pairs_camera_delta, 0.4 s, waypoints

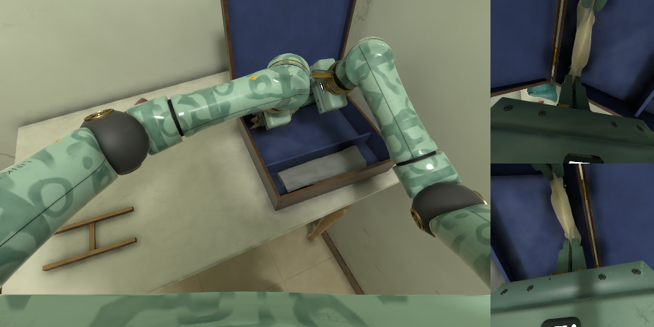R 152 -166 634, -38 12 92, -28 -96 0, 3. L 46 -134 614, -12 2 99, 28 96 1, 3. Base. Head 0 58. Camera 566, 0 -53 -85

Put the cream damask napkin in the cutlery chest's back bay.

R: position x=+18 y=+56 z=+2 rotation rx=+2.6 ry=-0.7 rz=+0.4 grip=+1 | L: position x=+18 y=+56 z=+3 rotation rx=+2.6 ry=-0.9 rz=+0.4 grip=+1 | base forward=+0 left=+0 turn_left=+0.0
